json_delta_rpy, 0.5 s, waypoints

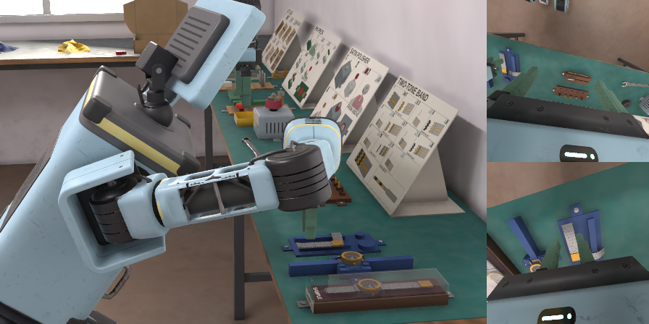R 474 -81 57, 0 0 -100, 3 100 0, 32. L 371 222 287, 0 0 -100, 0 100 0, 110. Base. Camera 145 -1510 693, 12 94 -31, 99 -13 0

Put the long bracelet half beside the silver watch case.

{"right": {"position": {"x": -3.4, "y": 3.6, "z": -28.9}, "rotation": {"roll": 0.2, "pitch": 0.3, "yaw": 1.7}}, "left": {"position": {"x": 0.1, "y": -0.3, "z": -0.1}}}
